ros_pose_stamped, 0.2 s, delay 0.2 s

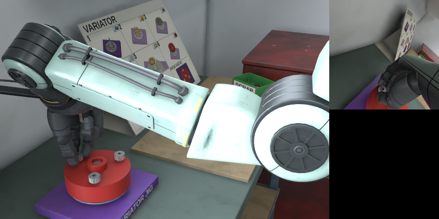R 681 -9 892, 0 0 -100, 32 -95 0, 12, tips 19 41 148, 31 73 150, 7 72 150, -14 51 67. Camera 238 451 1278, 44 -79 -43, -88 -48 0
pose: {position: {x: 0.6809, y: -0.0090, z: 0.8915}, orientation: {x: 0.987, y: 0.161, z: 0.002, w: 0.000}}
gripper: {position: 0.0121}
thumb: {thumb_x: 0.0185, thumb_y: 0.0413, thumb_z: 0.1483}
index: {index_x: 0.0305, index_y: 0.0729, index_z: 0.1497}
middle: {middle_x: 0.0072, middle_y: 0.0721, middle_z: 0.1496}
ring: {ring_x: -0.0137, ring_y: 0.0513, ring_z: 0.0672}

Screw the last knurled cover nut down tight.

pose: {position: {x: 0.6811, y: -0.0110, z: 0.8956}, orientation: {x: 0.930, y: 0.368, z: -0.001, w: 0.000}}
gripper: {position: 0.0166}
thumb: {thumb_x: 0.0191, thumb_y: 0.0385, thumb_z: 0.1485}
index: {index_x: 0.0306, index_y: 0.0748, index_z: 0.1496}
middle: {middle_x: 0.0072, middle_y: 0.0744, middle_z: 0.1495}
ring: {ring_x: -0.0137, ring_y: 0.0513, ring_z: 0.0671}
